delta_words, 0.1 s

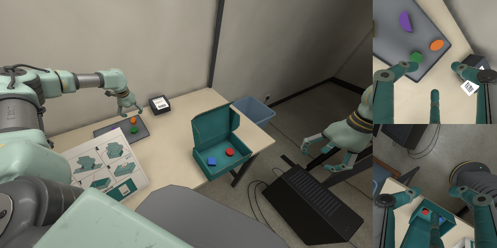R 442 416 245, 0 100 0, -82 0 -57, 60, tips 0 -38 147, 33 19 147, -33 19 147. L -303 523 596, -7 96 28, -29 -29 91, 69, tips 0 42 146, 37 -21 146, -37 -21 146. Base. Camera 678, 0 73 68, 100 0 0

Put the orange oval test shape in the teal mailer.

R right 0 tipaway 0 open 1t500500500i500500500m500500500 L left 29 down 42 away 44 tipaway 1 cw 1 tipleft 1 open 1t500500500i500499500m499499500 B500500500
